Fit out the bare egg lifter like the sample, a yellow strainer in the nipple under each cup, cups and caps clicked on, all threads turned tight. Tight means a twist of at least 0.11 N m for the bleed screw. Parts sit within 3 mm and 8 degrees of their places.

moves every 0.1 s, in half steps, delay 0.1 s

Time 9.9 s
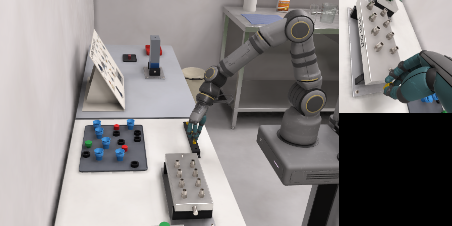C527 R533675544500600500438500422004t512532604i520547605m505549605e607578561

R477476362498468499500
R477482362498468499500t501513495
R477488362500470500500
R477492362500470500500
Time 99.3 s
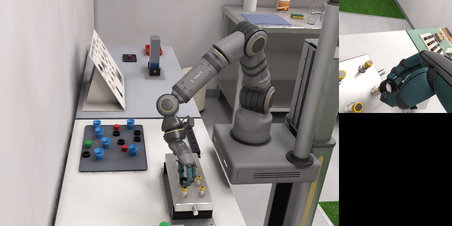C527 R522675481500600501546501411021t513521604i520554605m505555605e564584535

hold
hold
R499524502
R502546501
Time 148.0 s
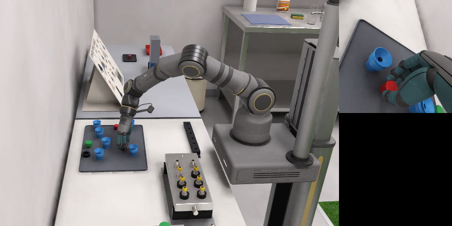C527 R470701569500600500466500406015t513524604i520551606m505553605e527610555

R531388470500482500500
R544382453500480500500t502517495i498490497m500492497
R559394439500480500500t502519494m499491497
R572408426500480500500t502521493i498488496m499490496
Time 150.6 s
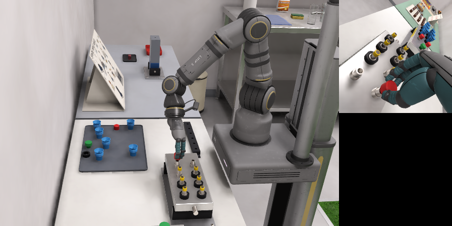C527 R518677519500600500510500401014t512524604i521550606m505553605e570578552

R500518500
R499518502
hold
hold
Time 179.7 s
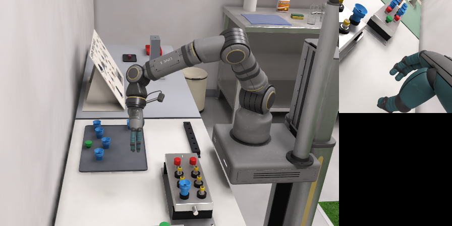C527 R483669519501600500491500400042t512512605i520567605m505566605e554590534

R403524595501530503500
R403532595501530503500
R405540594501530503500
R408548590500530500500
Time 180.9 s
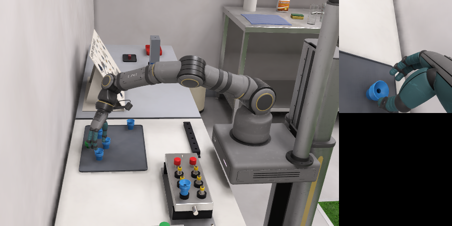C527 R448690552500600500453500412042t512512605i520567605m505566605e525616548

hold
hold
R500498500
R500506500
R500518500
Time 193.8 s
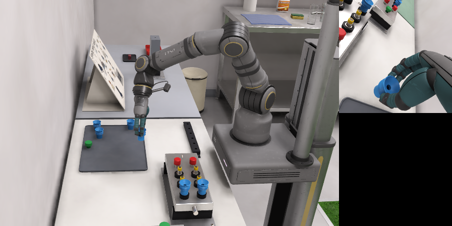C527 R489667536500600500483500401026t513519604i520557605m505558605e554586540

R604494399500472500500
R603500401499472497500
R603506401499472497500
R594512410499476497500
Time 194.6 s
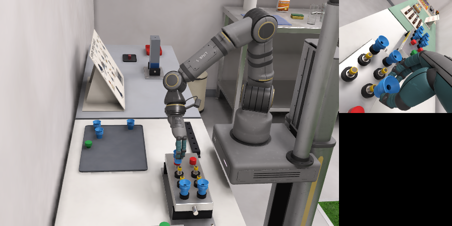C527 R518669507500600500510500401026t513519604i520557605m505558605e574577550

hold
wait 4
R497500503
hold
hold
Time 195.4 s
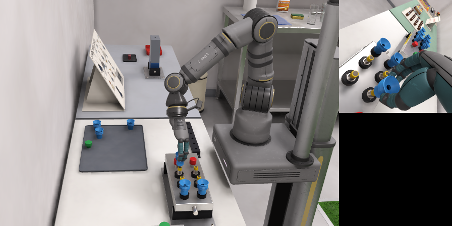C527 R519669506500600500511500401026t513519604i520557605m505558605e574577550

hold
R498504499
R499508497
R499512497
R501514498
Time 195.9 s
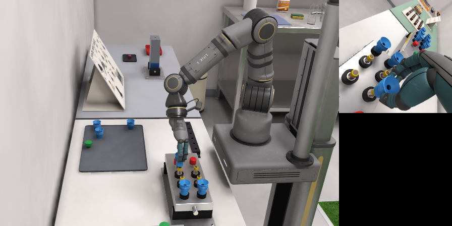C527 R519670506500600500511500401026t513519604i520557605m505558605e574577549

R500516500
R499518502e497506478
hold
hold
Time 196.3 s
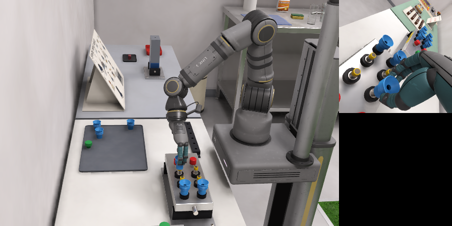C527 R519673506500600500511500401026t513519604i520557605m505558605e573578546

R499502502
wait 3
R497506501
R497514501t500511498i500494499m500495498
R497520501t500504500i500498500m500498500
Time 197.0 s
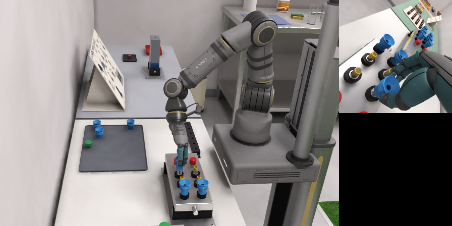C527 R519674506500600500511500401026t513519604i520557605m505558605e573578545

R499520502t500499500i500501500m500501500
Rt500499500i499502500
Rt500499500i500502500m500502500
R499500502t500498500i500503500m500503500
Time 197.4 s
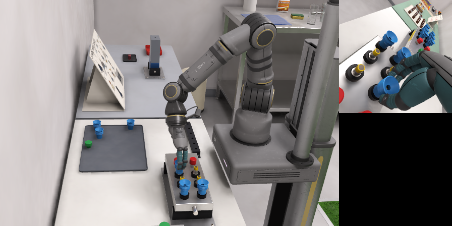C527 R519677506500600500511500401029t513517605i520559606m505559606e572579542

R497494501t500495500i500506500m500506500
R491476508500504500500t500496500
R481460521500510500500t500500499i500502500m500501500
R455452549500522500500t500499500i500503500m500502500
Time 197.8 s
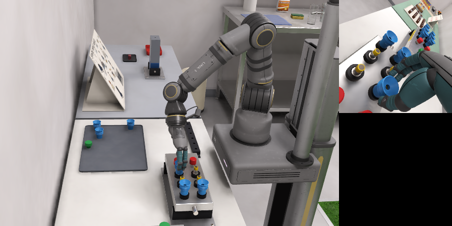C527 R518676506500600500510500401038t513513605i520564606m506564606e572579543

R431458579500532500500
R410468599500540500500
R402478609500542500500t500499500
R399488613500544500500
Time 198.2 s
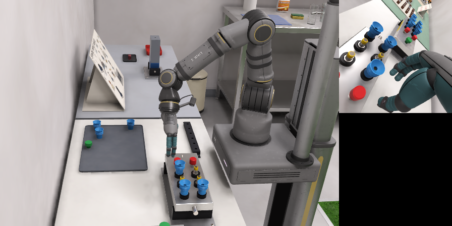C527 R509669516500600500495500400041t513513605i520567606m506566606e572578547

R398494615500544500500
R398500615500542500500
R398502615500542500500
R399506613500542500500
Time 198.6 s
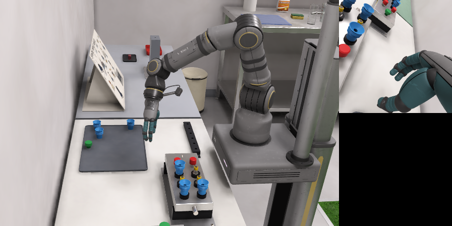C527 R493667535500600500471500404042t512512604i520567606m506566606e563582543

R399510613500544500500
R399516613502544501500e412556506
R399520613502544501500e414560514
R400526611501544503500e414564525
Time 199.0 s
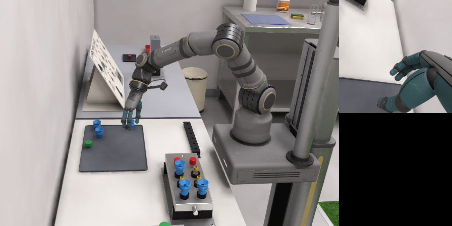C527 R476669553501600500449500414042t512512604i520567606m506566606e548590542

R400530609499544502500
R403540608499544502500
R405548606501544503500
R409560601501542503500
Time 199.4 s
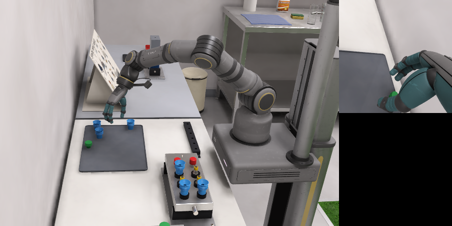C527 R460673571501600500429500429042t512512604i520567606m506566606e534601547

R416570593501542503500
R431576572499536502500
R449570553499528502500
R472548529
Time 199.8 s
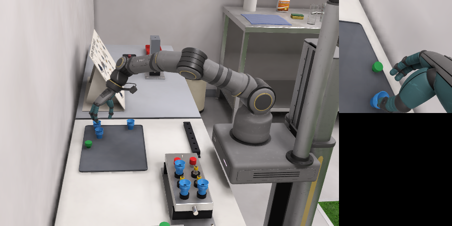C527 R446684587501600500415501448042t512512604i520567606m506566606e525614556

R488524513501508503500
hold
hold
hold
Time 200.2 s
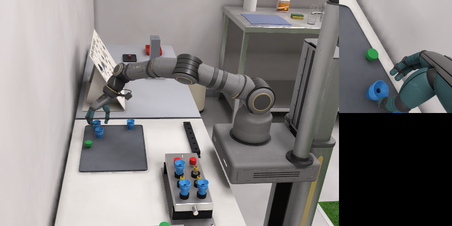C527 R443690590500600500411500454042t512512604i520567606m506566606e523619559

hold
hold
hold
R501500498
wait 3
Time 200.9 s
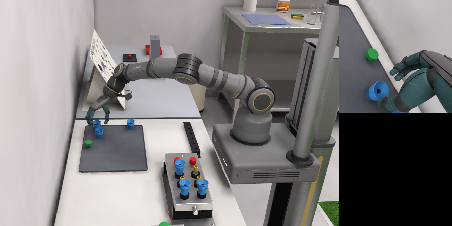C527 R443690590500600500411500454042t512512604i520567606m506566606e523619559

hold
R499512502
R499526502
R499536502
R499536502t500503500i500497500m500496500
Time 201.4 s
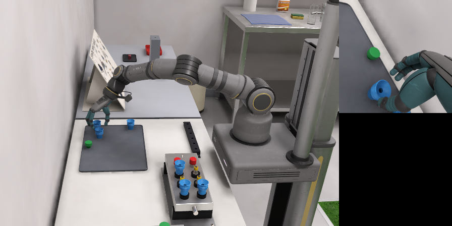C527 R443693590500600500411500454042t512512604i520567606m506566606e522620559

R500530500t500505500i500495500m500494500
R500522500t500505500i500495500
Rt500505500i500494500m500494500
Rt500504500i500494500m500494500
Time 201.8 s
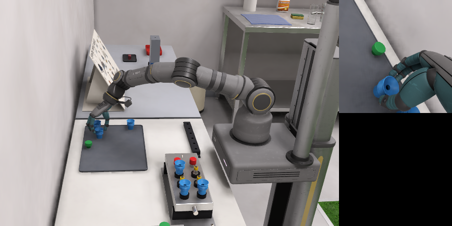C527 R443698590500600500411500454032t513516605i520562606m506561606e522622560

Rt500504500i500494500m500494500
Rt500499500i500494500m500499500
Rt500504499i500498499m500497498
Rt501510498i499497499m500495498
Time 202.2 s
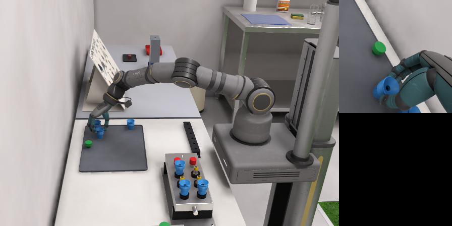C527 R443698590500600500411500454028t512516605i520557606m506557606e521622560

Rt501515497i499496499m500494498
Rt501512498i499496499m500495499
R502486501500498500500t501510498
R503464499500492500500
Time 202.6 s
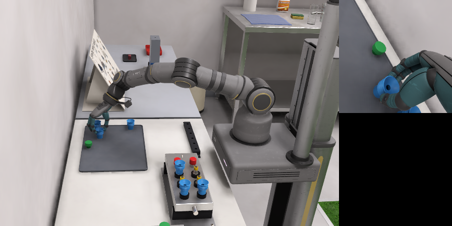C527 R443698590500600500411500454026t513518604i520557606m506557606e521622560

R507436492500482500500
R516416482500468500500
R527408467500458500500
R540410454500452500500
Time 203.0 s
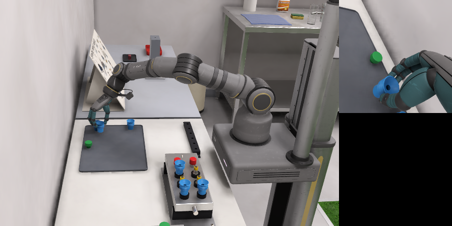C527 R444688588500600500417500444026t513518604i520557606m506557606e523619560

R549418440501450498500t500511498i499494499m499494498
R555428432501450498500t500513497i499494498m499493497
R561438427501450498500t501514497i499493498
R565446422498450499500
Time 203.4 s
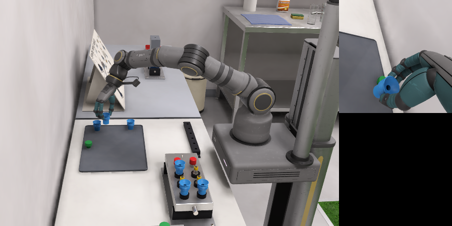C527 R452675579500600501436500423026t513518604i520557605m505557605e527610557

R566454418498450499500e536458459
R567460416499450497500t501514497
R569466415501450498500
R569470415501450498500
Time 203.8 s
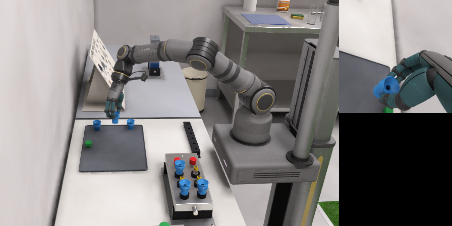C527 R462667566500600500459500409026t513518604i520557605m505557605e533602550

R572474414500450500500
R570478413498450499500
R570480411499450497500
R570482411499450497500
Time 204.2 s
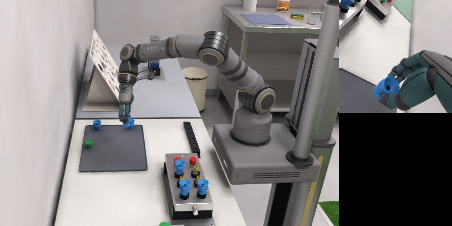C527 R474663551499600500486500401026t513518604i520557605m505556605e540595544

R572486412501450498500
R572488414500450500500
R572490414500450500500
R572492414498450499500
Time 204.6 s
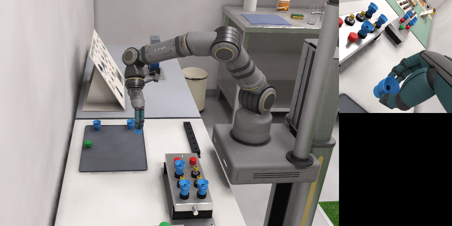C527 R486661537499600500515500401026t513518604i520557605m505556605e549590540

R572496412499450497500
R570498411501450498500
R570500411501450498500e536490478
R570504413500450500500e533492477
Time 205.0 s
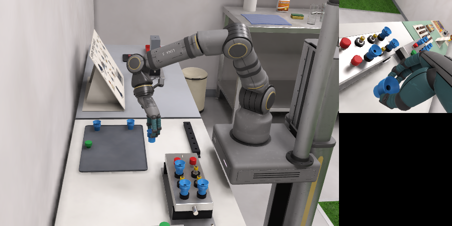C527 R497660522500600500542500409026t513518604i520557605m505556605e556587538

R572508414498450499500e531496476
R572510414498452499500t500514497
R571516416500452500500
R569522415500452500500
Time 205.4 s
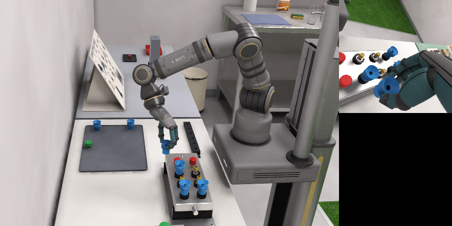C527 R509661508500600500566500425026t512518604i520557605m505557605e561586534

R562532425500454500500
R549540438501462498500
R534538458501474498500
R517526478498486499500
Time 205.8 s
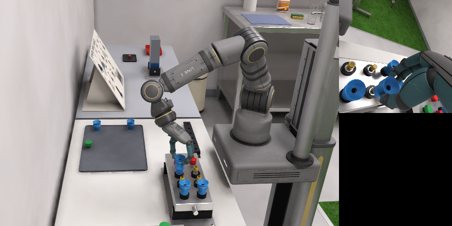C527 R519667495500600501582500443026t512518604i520557605m505557605e564587529

R506512494498494499500
hold
hold
R499498502
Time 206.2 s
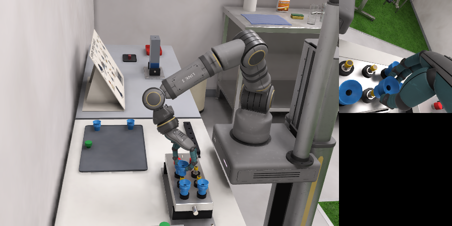C527 R521669493500600500585500447026t512518604i520557605m505557605e563589527

hold
hold
hold
R497498503
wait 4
R502504501
R503508499
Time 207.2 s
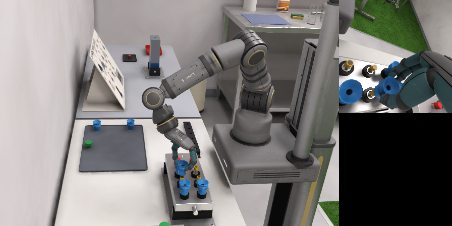C527 R520669494500600500585500447026t512518604i520557605m505557605e563589527

R503512499
R502514501
R499516502
R499516502
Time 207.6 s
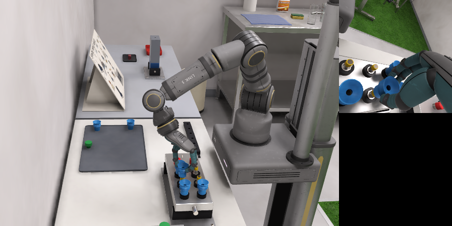C527 R521671493500600500585500447026t512518604i520557605m505557605e563589527

R499512502
hold
hold
hold
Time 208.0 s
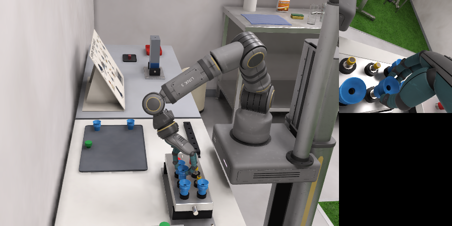C527 R521673493500600500585500447026t512518604i520557605m505557605e563590526

R499508502
R499514502t500511498i499495499m501496499
R499520502t500504500i500498500m500498500
R499520502t500499500i500501500m500501500
Rt500499500i500501500
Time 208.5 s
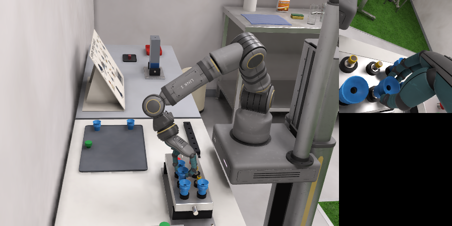C527 R521675493500600500585500447027t512518604i520557605m505557606e562591525

R497508501t500498500i500502500m500502500
Rt500498500i500503500m500502500
R499492504t500495500i500506500m500507500
R497476510500504500500t501497500
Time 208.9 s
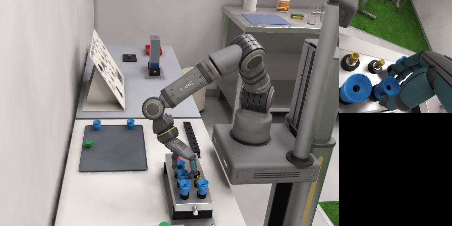C527 R521677493500600500585500447031t512516605i520560605m505559606e562591525

R491460522500508500500t501501500i500502500m500503500
R479450554500520500500t501499500i500503500m500503500
R464452587500532500500
R453462615500542500500
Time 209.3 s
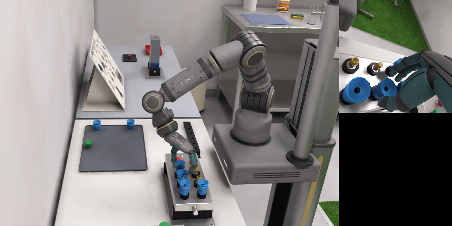C527 R520672496500600500582500443038t512514605i520564605m505565606e563589528

R447472626500544500500
R446480630500546500500
R445486632500544500500e478496529
R445492632500546500500
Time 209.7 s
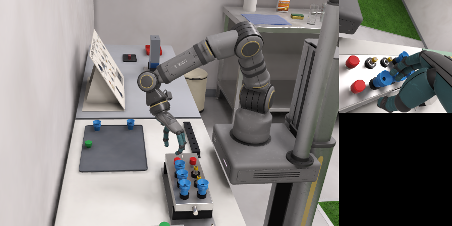C527 R512666515500600500566500425041t513512605i520566605m505566606e562585536

R445496632500544500500
R445500632502546501500
R445502634502544501500
R445504632502546501500
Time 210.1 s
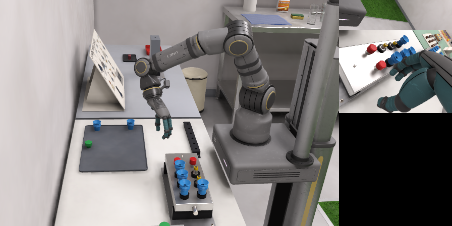C527 R503665537500600499545499411041t513512605i520566605m505566606e556586540

R445508632500544500500
R446512630500544500500
R445516632500544500500
R446520630500546500500
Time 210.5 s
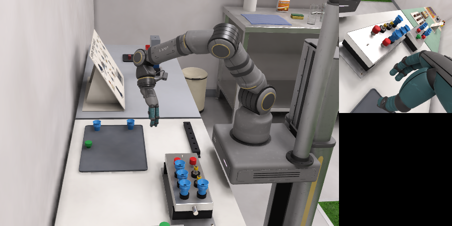C527 R494667558500600500521500402041t513512605i520566605m505566606e546590545

R446524630502546501500
R449530628502546501500
R449534628502544501500
R449542627500546500500
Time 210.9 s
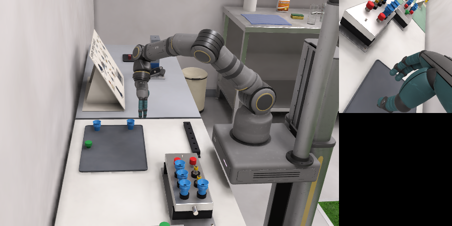C527 R485670579500600500495500400041t513512605i520566605m505566606e535598554

R448550622500546500500
R451562614501546503500
R456572604501544503500
R466574581501536503500
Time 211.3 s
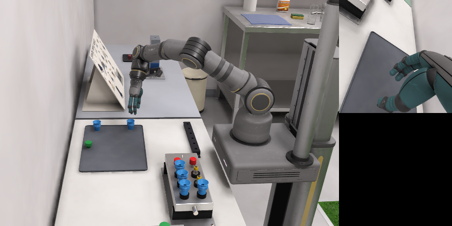C527 R477678600501600500470500405041t513512605i520566605m505566606e528608568

R475568557500528500500
R486546531
hold
R497508503501502503500
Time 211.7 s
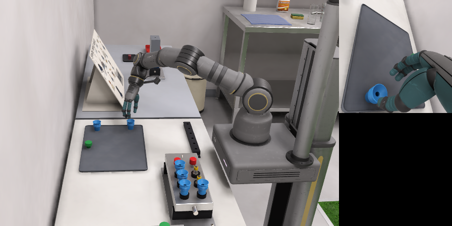C527 R472689611501600499453500411041t513512605i520566605m505566606e525617576

hold
hold
hold
hold
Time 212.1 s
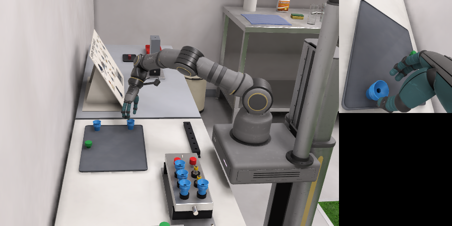C527 R472690612500600500453500412041t513512605i520566605m505566606e525618577

hold
R501500498
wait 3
R500512500
R500526500
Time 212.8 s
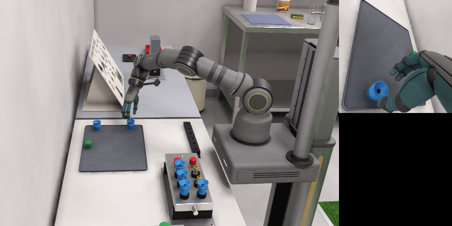C527 R472690611500600500453500412041t513512605i520566605m505566606e525618576

R500536500
R500538500t500504500i500497500m500497500
R500530500t500506500i500495500m500494500
R500522500i500495500
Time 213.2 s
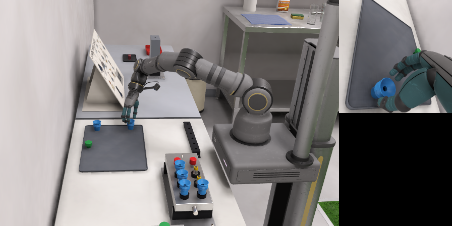C527 R472696611500600500453500412039t513514605i520565606m505565606e524620577

Rt500505500i500494500m500494500
Rt500505500i500494500m500494500
Rt500505500i500494500m500494500
Rt500501499i500499499m500499499
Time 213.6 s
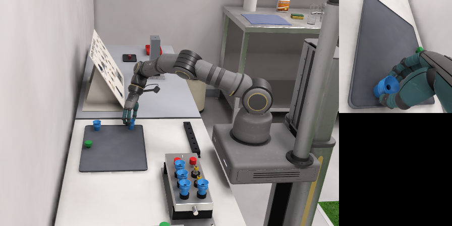C527 R472698611500600500453500412028t513518605i520559606m505559606e524621577

Rt500507498i499498499m500497498
Rt501513497i499496499m500495498
Rt501515497i499494499m500493498
Ri499493499
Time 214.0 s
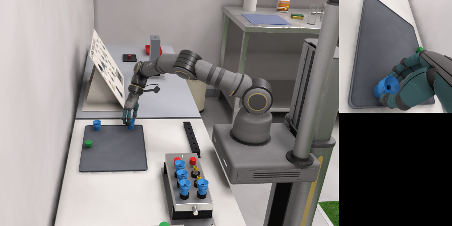C527 R472698611500600500453500412027t513519604i520558605m505559605e524622577

R501488496
R505466491500496500500i499493498
R514438475500490500500
R527414454500482500500e514440450
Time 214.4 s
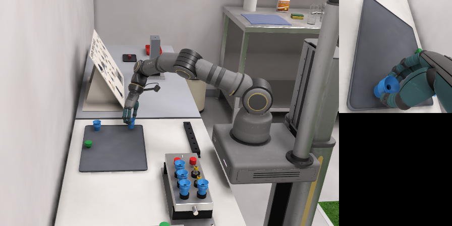C527 R472695610500600500454500411026t513519604i520558605m505558605e524620577

R541406429500476500500
R552410410500472500500
R561422395501470498500
R566434387499470497500
